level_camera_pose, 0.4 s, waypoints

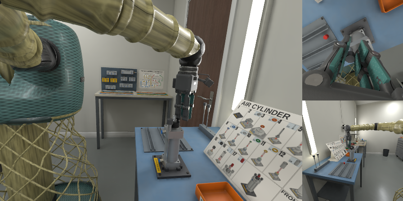R 130 158 493, 0 100 0, -58 0 -82, 20. Base. Camera 376, 1 22 97, 100 -6 0
R533539373500600500442500418020 B500500500

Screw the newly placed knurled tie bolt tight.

R532539372499600500427499431035
